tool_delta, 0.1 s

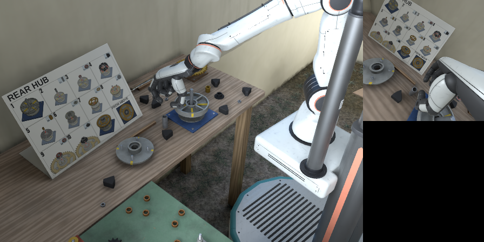R -68 862 1135, -10 99 -12, -87 -2 50, 16, tips 24 40 155, 24 93 157, 9 62 106, -14 57 94, -31 55 85. Base. Camera 957, -1 64 77, 100 1 0

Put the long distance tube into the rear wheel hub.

R501503521499502497499t500500500i500500500m500500500r500500499l501500499 B500500500
